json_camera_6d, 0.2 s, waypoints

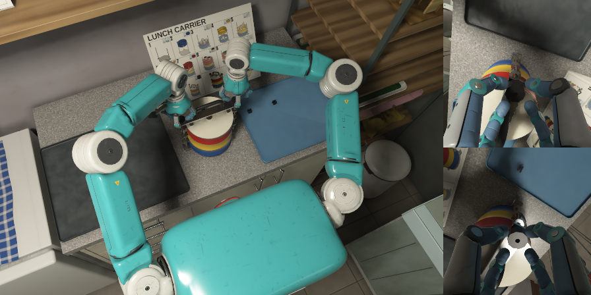R 46 -167 1124, 0 43 90, 14 89 -43, 34, tips 0 -24 123, 23 0 123, 0 24 123, -23 0 123. L -135 -99 1090, -1 44 90, -100 -6 2, 33, tips 0 23 123, 24 0 123, 0 -23 123, -23 0 123. Base. Camera 1156, 0 -44 -90
{"right": {"position": [0.046, -0.167, 1.124], "rotation": [0.990, -0.127, 0.065, 0.143, 0.892, -0.428], "gripper": 0.034, "thumb": [0.000, -0.024, 0.123], "index": [0.023, 0.000, 0.123], "middle": [0.000, 0.024, 0.123], "ring": [-0.023, 0.000, 0.123]}, "left": {"position": [-0.135, -0.099, 1.090], "rotation": [-0.061, 0.897, -0.438, -0.998, -0.057, 0.022], "gripper": 0.033, "thumb": [0.000, 0.023, 0.123], "index": [0.024, 0.000, 0.123], "middle": [0.000, -0.023, 0.123], "ring": [-0.023, 0.000, 0.123]}, "base": [0.000, 0.000, 0.000]}

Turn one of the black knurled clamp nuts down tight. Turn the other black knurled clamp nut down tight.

{"right": {"position": [0.046, -0.165, 1.127], "rotation": [0.801, -0.537, 0.264, 0.598, 0.723, -0.346], "gripper": 0.033, "thumb": [0.000, -0.023, 0.123], "index": [0.023, 0.000, 0.123], "middle": [0.000, 0.024, 0.123], "ring": [-0.023, 0.000, 0.123]}, "left": {"position": [-0.136, -0.098, 1.093], "rotation": [0.431, 0.814, -0.389, -0.902, 0.387, -0.189], "gripper": 0.033, "thumb": [0.000, 0.024, 0.123], "index": [0.024, 0.000, 0.123], "middle": [0.000, -0.023, 0.123], "ring": [-0.023, 0.000, 0.122]}, "base": [0.000, 0.000, 0.000]}
